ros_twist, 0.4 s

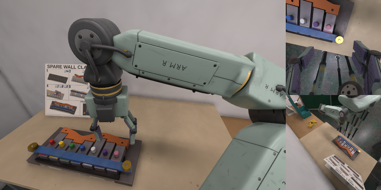R 427 171 204, 0 1 -100, 36 -93 -1, 80. Base. Camera 241 28 482, 80 27 -54, 32 -95 0

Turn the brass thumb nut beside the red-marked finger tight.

twist: {linear: {x: 0.000, y: 0.000, z: 0.006}, angular: {x: 0.00, y: 0.00, z: 0.00}}
gripper: {position: 0.080}
cmd_vel: {linear: {x: 0.000, y: 0.000}, angular: {z: 0.000}}
